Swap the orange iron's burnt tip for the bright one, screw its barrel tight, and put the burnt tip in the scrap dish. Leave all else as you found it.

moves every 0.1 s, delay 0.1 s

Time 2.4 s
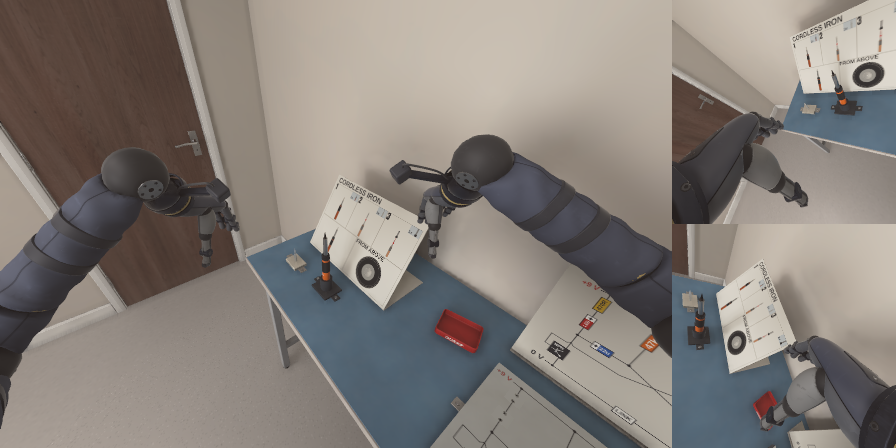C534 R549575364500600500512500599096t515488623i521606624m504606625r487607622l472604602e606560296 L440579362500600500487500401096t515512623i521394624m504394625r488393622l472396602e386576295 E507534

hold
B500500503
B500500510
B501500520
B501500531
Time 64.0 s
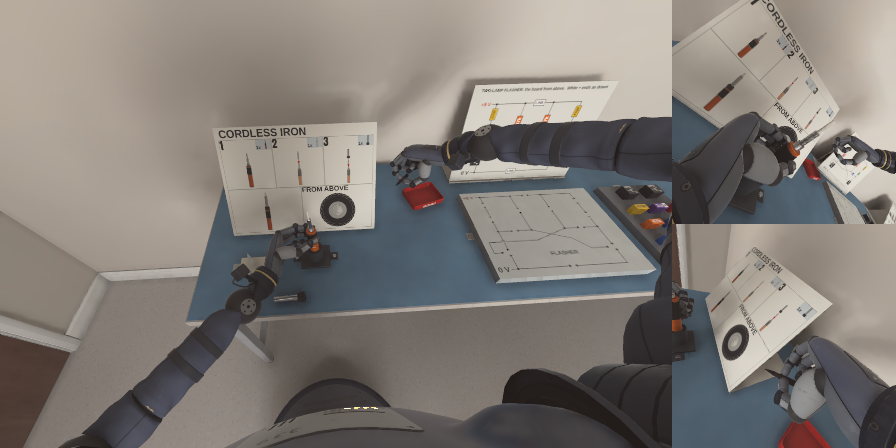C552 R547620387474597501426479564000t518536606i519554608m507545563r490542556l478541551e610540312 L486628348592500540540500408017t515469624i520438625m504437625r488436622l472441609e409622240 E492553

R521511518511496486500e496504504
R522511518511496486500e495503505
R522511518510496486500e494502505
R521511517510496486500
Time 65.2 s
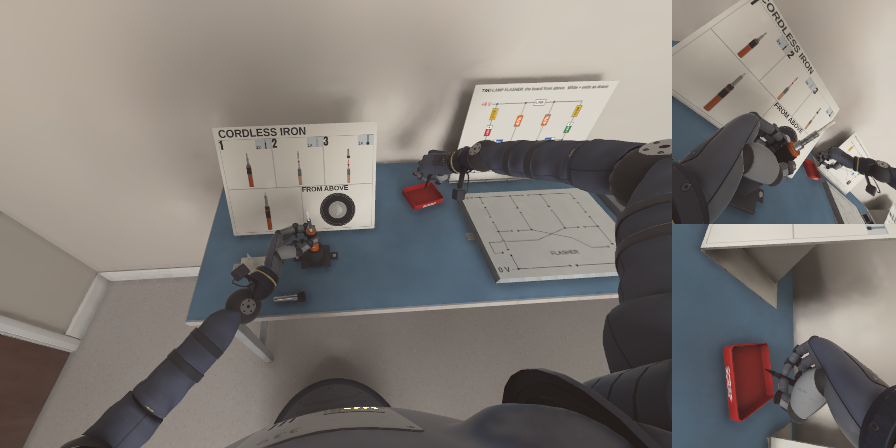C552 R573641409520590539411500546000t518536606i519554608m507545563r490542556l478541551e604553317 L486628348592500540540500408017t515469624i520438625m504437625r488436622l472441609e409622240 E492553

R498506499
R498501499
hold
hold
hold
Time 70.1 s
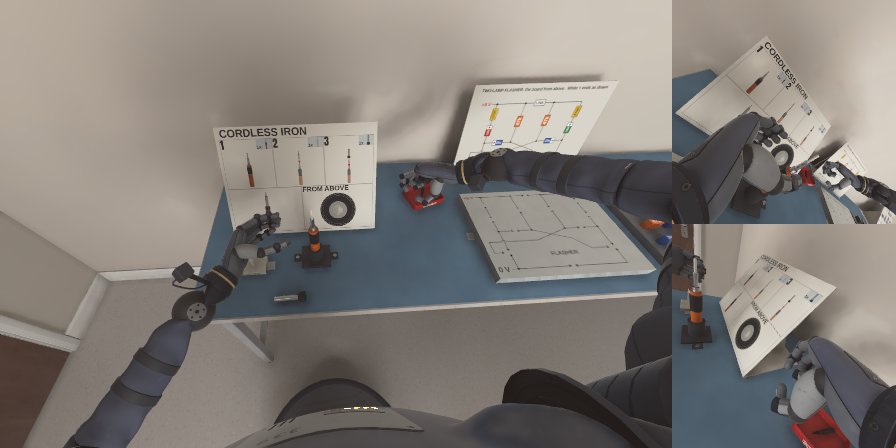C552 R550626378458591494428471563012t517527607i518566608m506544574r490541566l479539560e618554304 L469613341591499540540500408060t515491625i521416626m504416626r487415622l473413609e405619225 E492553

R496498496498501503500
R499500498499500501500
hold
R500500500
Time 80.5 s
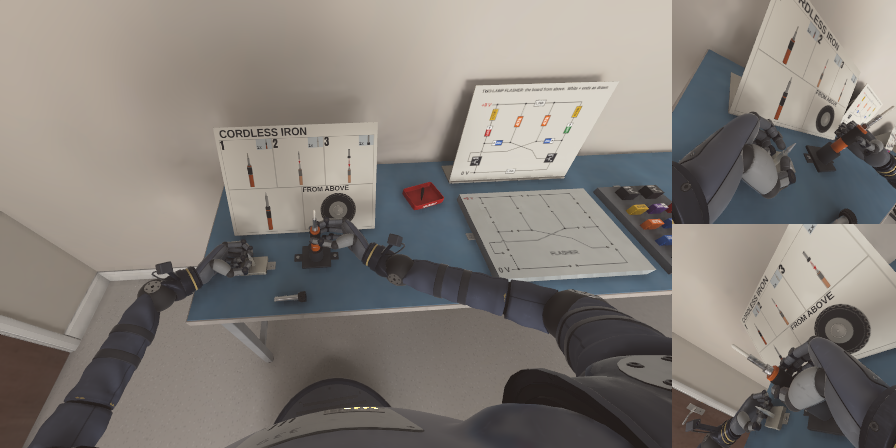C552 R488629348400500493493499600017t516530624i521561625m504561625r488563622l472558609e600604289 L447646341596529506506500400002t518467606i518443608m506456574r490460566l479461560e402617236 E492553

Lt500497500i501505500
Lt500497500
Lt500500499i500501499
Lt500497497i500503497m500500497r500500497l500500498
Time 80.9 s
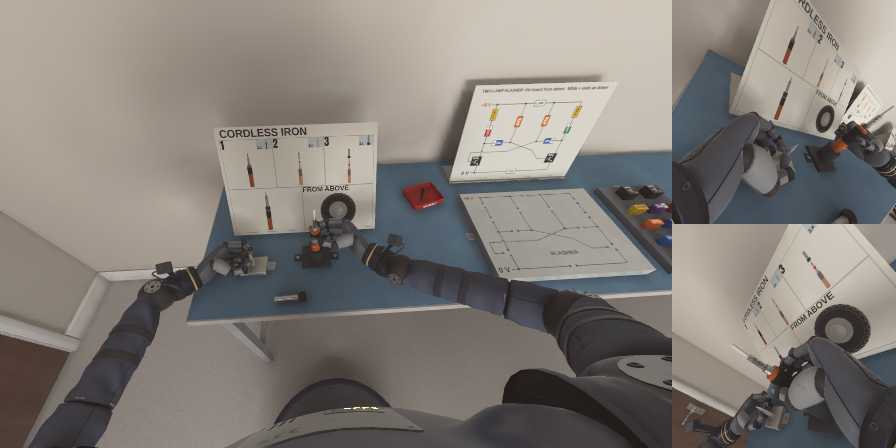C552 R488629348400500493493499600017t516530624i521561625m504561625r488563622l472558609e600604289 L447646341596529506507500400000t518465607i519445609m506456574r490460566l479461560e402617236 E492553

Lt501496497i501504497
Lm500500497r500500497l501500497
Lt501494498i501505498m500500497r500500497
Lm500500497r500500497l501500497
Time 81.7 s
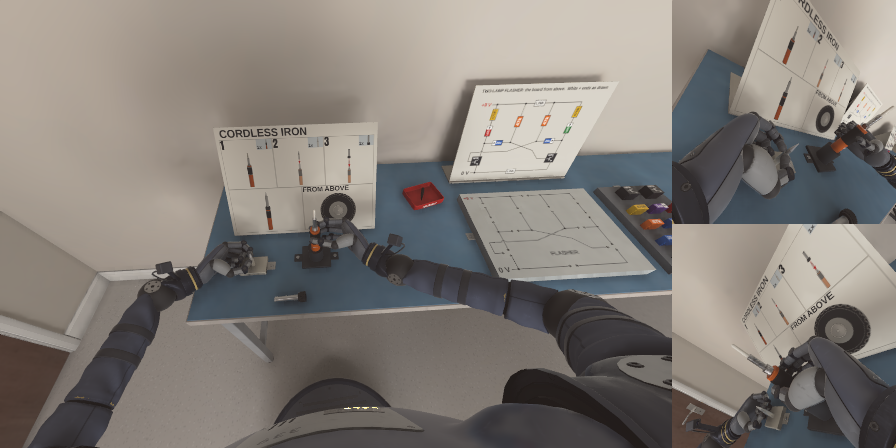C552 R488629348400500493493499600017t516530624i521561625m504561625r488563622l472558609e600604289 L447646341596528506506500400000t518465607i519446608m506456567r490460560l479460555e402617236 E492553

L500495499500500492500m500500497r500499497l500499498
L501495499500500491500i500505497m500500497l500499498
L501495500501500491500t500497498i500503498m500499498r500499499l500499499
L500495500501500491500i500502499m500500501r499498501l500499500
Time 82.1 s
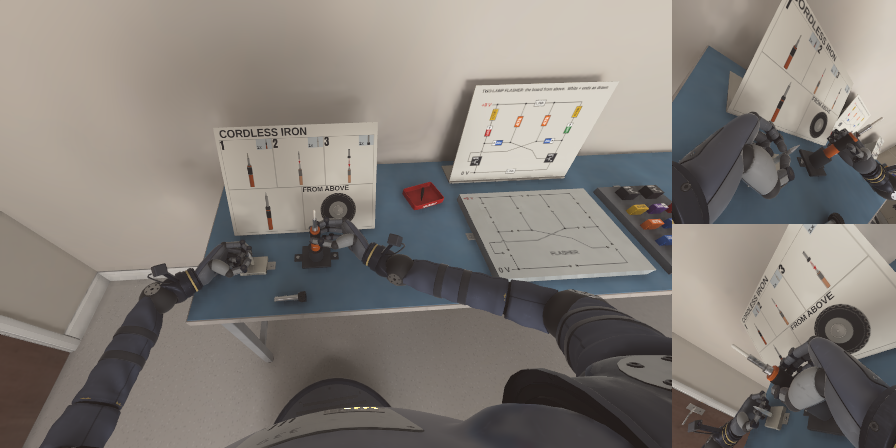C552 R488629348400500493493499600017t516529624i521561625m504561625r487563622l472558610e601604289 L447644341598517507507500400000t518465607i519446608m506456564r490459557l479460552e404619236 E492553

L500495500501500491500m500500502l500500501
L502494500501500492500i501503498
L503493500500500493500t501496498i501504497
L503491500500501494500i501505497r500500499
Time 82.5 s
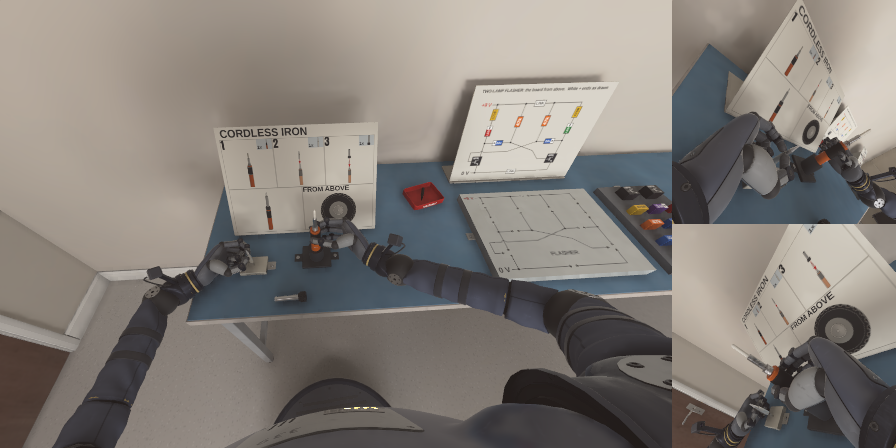C552 R488629349400500493493499600017t516529624i521561625m504561625r487563622l472558610e601604289 L447641341600504507507500400000t518465606i519445608m506456565r490458558l478459553e408621237 E492553

L502488500500500494500t501495498m500499499l500499499e499499500
L501485500501500495500t500497499i500503498
L502485501500501497500i500502499m500500501l501500500
L506484504500502498500r500500501l501501502
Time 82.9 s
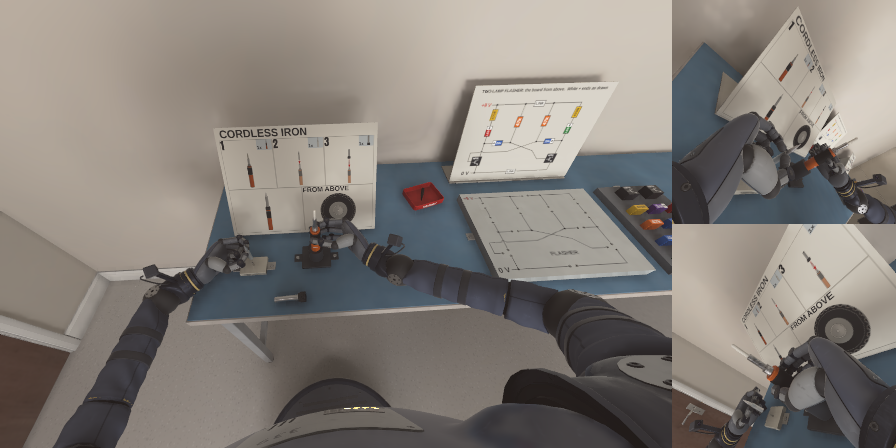C552 R488629348400500493493499600017t516529624i521561625m504561625r487563622l472558610e601604289 L447636341600497507507500400000t518465606i519446608m506455565r490458557l478459552e408621237 E492553

L513479508500503499500m500501502r500501502
L521473511500504500500t500498499m500500502
L531474511500504501500
L540479510500505500500
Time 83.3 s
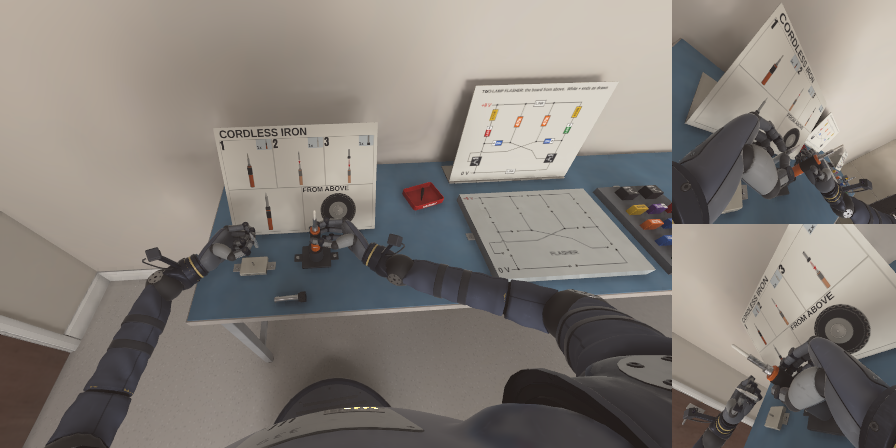C552 R488629348400500493493499600017t516529624i521561625m504561625r487563622l472558610e600604289 L454626345600496502502500400000t518465606i519445608m506456567r490459559l479460554e407620240 E492553

L544481509500505500500
L544481509500505500500e505500520
L539478507500504500500i501503498l500500501
L532477504
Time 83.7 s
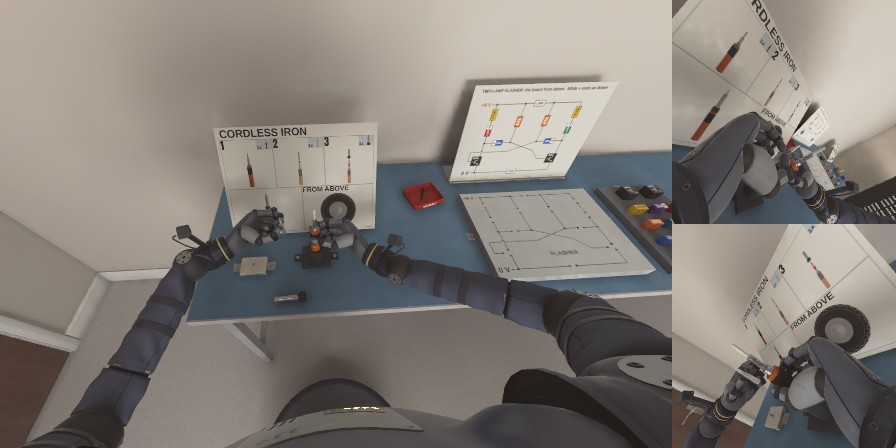C552 R488629348400500493493499600017t516529624i521561625m504561625r487563622l472558610e600604289 L475616349600496493493499400000t518465606i519445608m506456567r490459560l479460554e409620250 E492553

L522481501t501497499i501504498
L513488500t500498499i500503499
L506493500
L502497500
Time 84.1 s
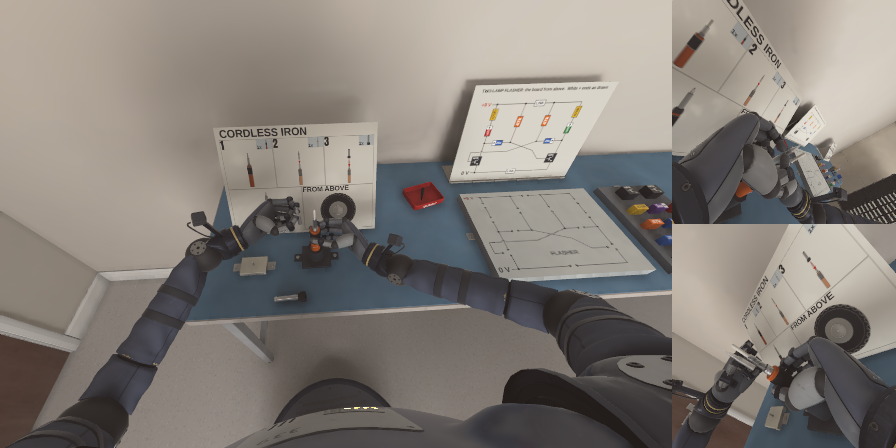C552 R488629348400500493493499600017t516529624i521561625m504561625r487563622l472558610e601604289 L481610350600496493493499400000t518465606i519446608m506456567r490459560l478460555e409619252 E492553

L501499500
hold
hold
Rt501532487i499482493m500486493r501494498l500499499
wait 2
L502491498500500501500
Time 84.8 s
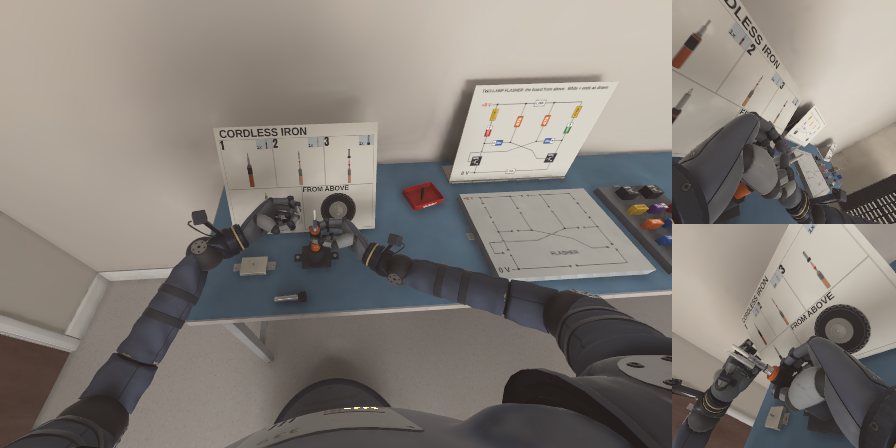C552 R488629349400500493493499600017t515529624i521561625m503561625r487563622l472558609e601604289 L481610350600496493493499400000t518465606i519446608m506456567r490459560l478460555e409619252 E492553

L504482498
R502500499 L506473498499500502500
L509469498499500503500
L513475499
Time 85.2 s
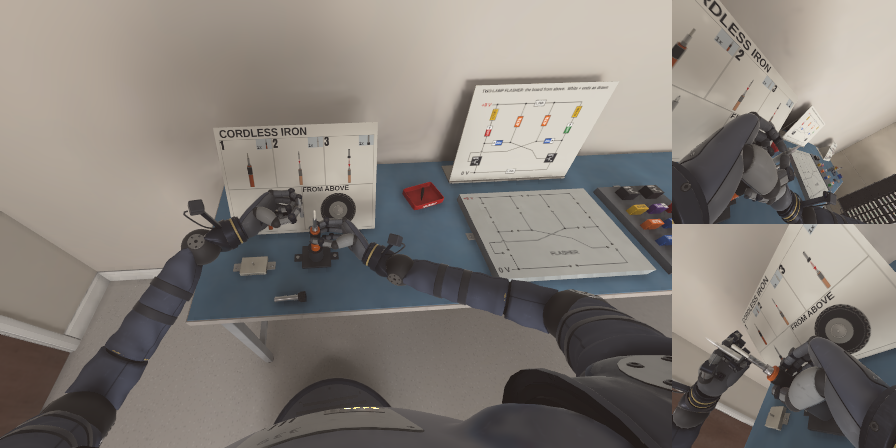C552 R488628348400500493493499600017t515529624i521561625m503561625r487563622l472558609e601604289 L483601349600498493493498400000t518465606i519446608m506456567r490459560l478460555e405617254 E492553

L516486499
L515495500e499496509
L511500500e500498506
L506502500e502500503
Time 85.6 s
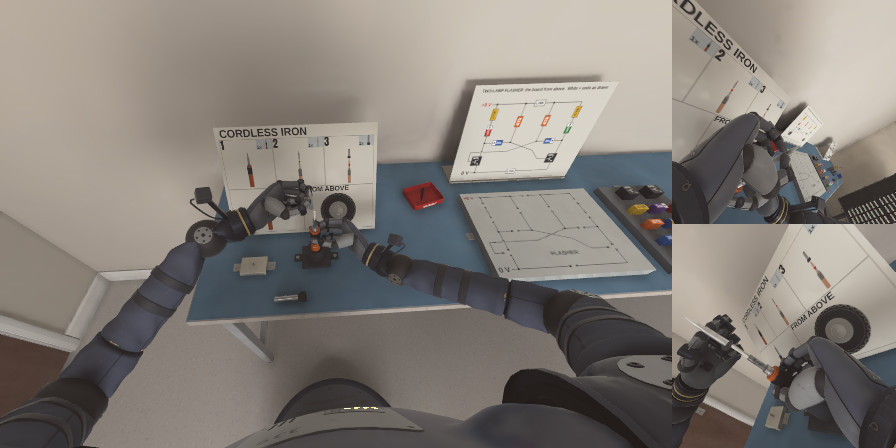C552 R488628348400500493493499600017t515529624i521561625m503561625r487563622l472558609e600604289 L489596349600499493493498400000t518465606i519446608m506456567r490459560l478460555e402613259 E492553

Le502501501
L502500500
hold
hold
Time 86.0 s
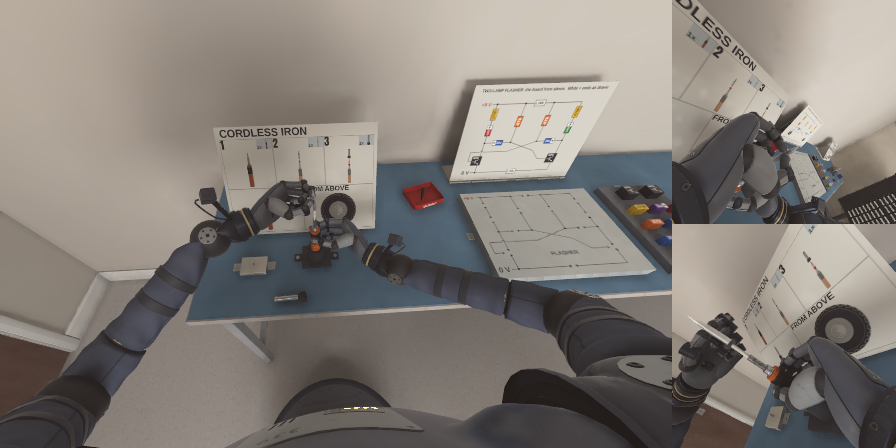C552 R488628348400500493493499600017t515529624i521561625m503561625r487563622l472558609e601604289 L491597349600499493493498400000t518465606i519446608m506456567r490459560l478460555e403613260 E492553

L500500499
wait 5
L501499499
hold
hold
hold
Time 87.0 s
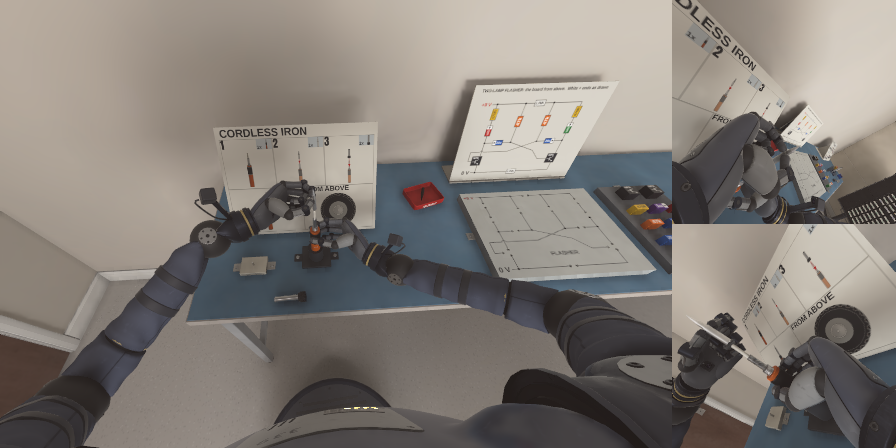C552 R488628348400500493493499600017t515529624i521561625m503561625r487563622l472558609e601604289 L491597349600499493493498400000t518465606i519446608m506456567r490459560l478460555e403613259 E492553

Rm501485492r501495499 L500500499498500502500
L500500499497500503500
L500501500498500502500
L500502500
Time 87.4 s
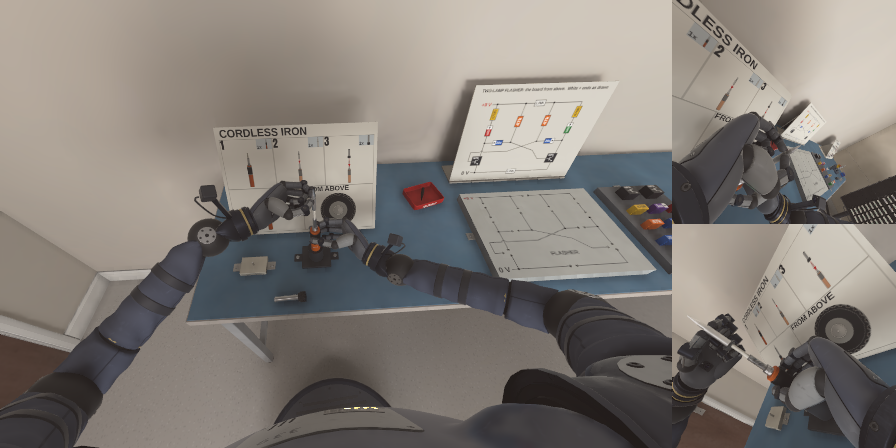C552 R488628348400500493493499600017t515529624i520561625m503561625r488563623l472558609e601604289 L491597349600501493493495400000t518465606i519446608m506456567r490459560l478460555e400611260 E492553

L501502499
L501502499
L501502500
L500501501
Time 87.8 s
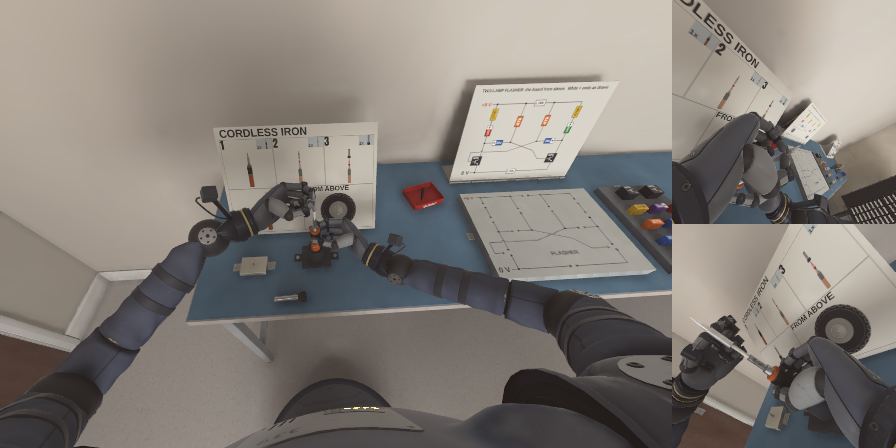C552 R488628348400500493493499600017t515529624i520561625m503561625r488562623l472558609e601604289 L491598349600502493493495400000t518465606i519446608m506456567r490459560l478460555e400611260 E492553

L500500500
L499500499
L500500498
hold
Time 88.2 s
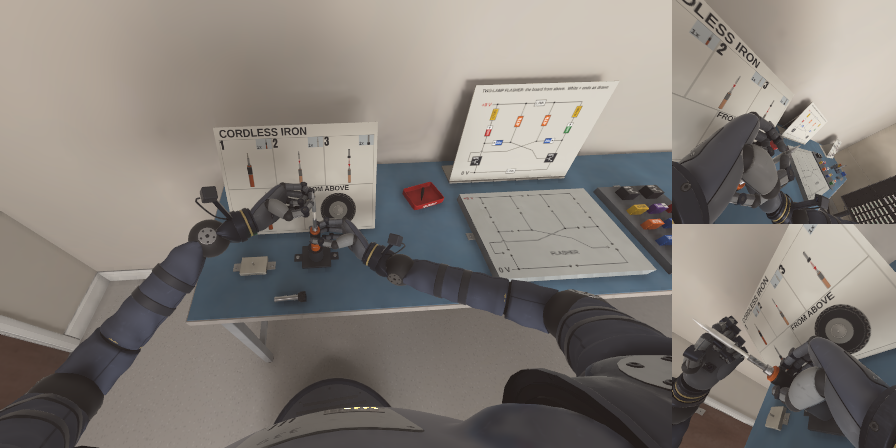C552 R488628348400500493493499600017t515529624i520561625m503561625r488562623l472558609e601604289 L490598349600502493493495400000t518465606i519446608m506456567r490459560l478460555e401612260 E492553

L502499498
Rt503532487m502485492r500494498l500499500 L502500499
L502500500
L501500501
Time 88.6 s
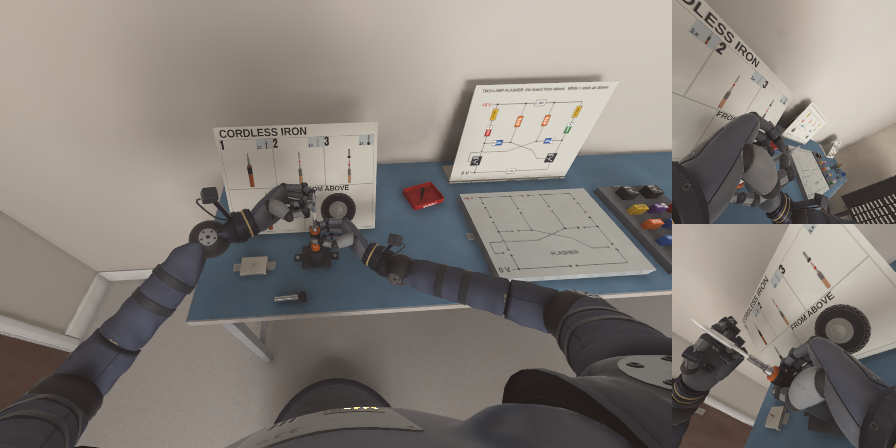C552 R488628348400500493493499600017t515529624i520561625m503561625r487562623l472558609e601604289 L491599349600502493493495400000t517465606i519446608m506456567r490459560l478460555e401612260 E492553

hold
L499500499
L499501499
L500503499
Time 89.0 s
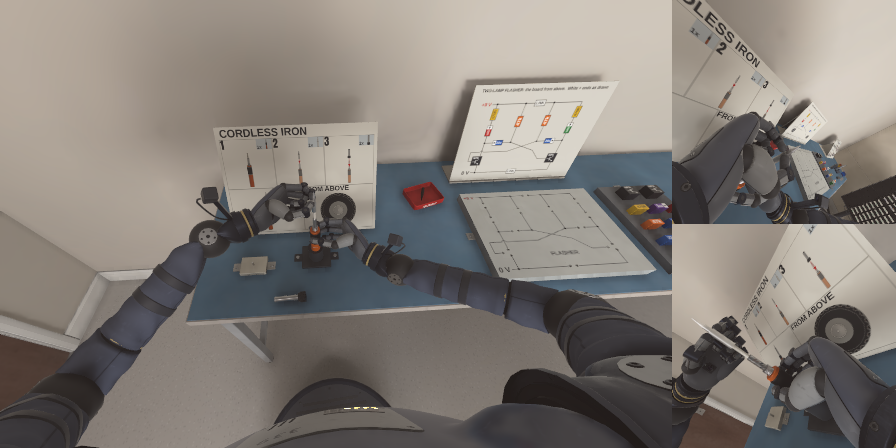C552 R488628348400500493493499600017t515529624i521561625m504561625r487562623l472558609e601604289 L490599349600502493493495400000t517465606i519446608m506456567r490459560l478460555e401612260 E492553

hold
hold
hold
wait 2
L501504500
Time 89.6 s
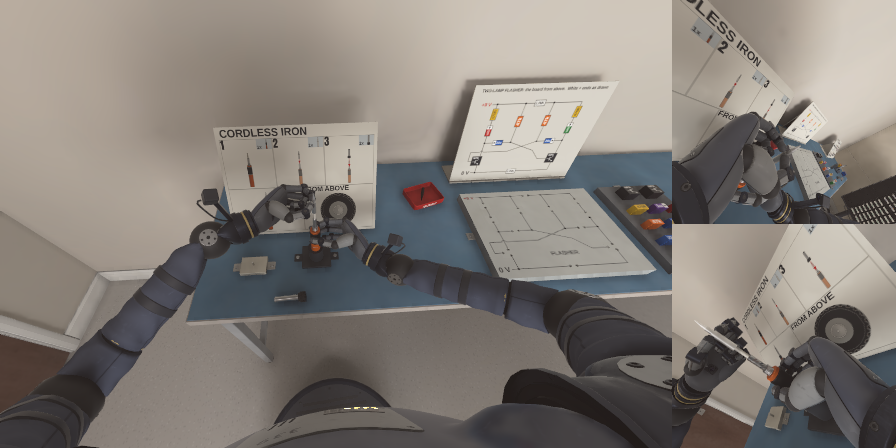C552 R488628348400500493493499600017t515529624i521561625m504561625r487562623l472558609e601604289 L490599349600502493493495400000t517465606i519446608m506456567r490459560l478460555e401612260 E492553

L500508499
L500510499
L500510499
L500508499
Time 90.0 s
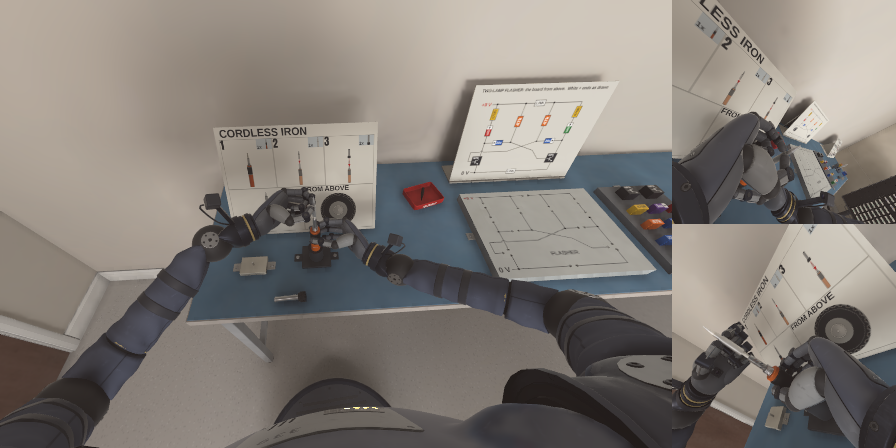C552 R488628348400500493493499600017t515529624i521561625m504561625r487562623l472558609e601604289 L490604349600502493493495400000t517465606i519446608m506456567r490459560l478460555e403614258 E492553

L500505499
L501503500
L501501500
hold
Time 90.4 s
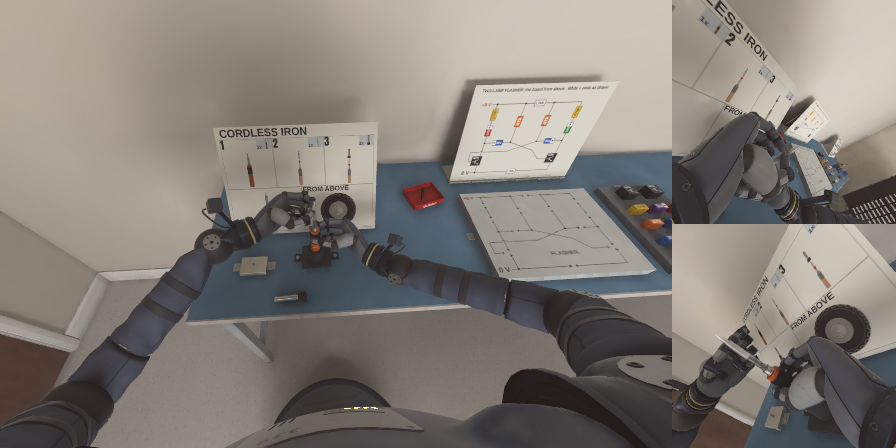C552 R488628348400500493493499600017t515529624i521561625m504561625r487562623l472558609e601604289 L490605349600502493493495400000t518465606i519446608m506456567r490459560l478460555e404615257 E492553

hold
R501500500t501517495i500491497m500492496r500497499 L500500499500500502500t500499500i500501499
R500500500500500500500t501500500i500499500m500499500r500499500l500500501 Lt500499500i500501500
Rt500499500i500502500m500502500r500502500l500502500 Lt500502500i500498500
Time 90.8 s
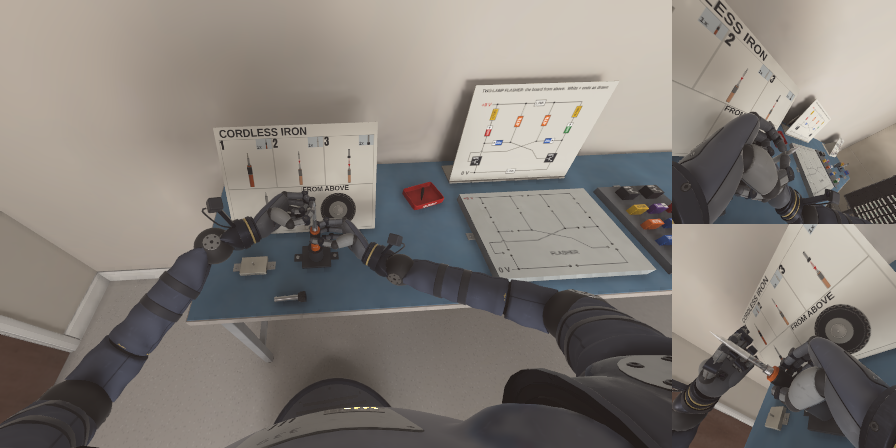C552 R488628349400500493493499600017t515529624i521561625m504561625r487562623l472558609e600604289 L490605349600503493493495400000t518465607i519446608m506456567r490459560l478460555e403614258 E492553

Rt500498500i500503500m500503500r500503500l500503500 Lt500503500i500497500
R500499500t500498500i500504500m500504500r500505500l499504499 L500500500500500499500t500505500i499495500
Rt500494500i500508500m500508500r500509499l501509500 L499500500t500508501i499490500m500500502r500500502l500500501
Rt500487500i500516500m500515500r500514499l500520500 L494499500500500499500t499509500i498487500r500501503l500501502
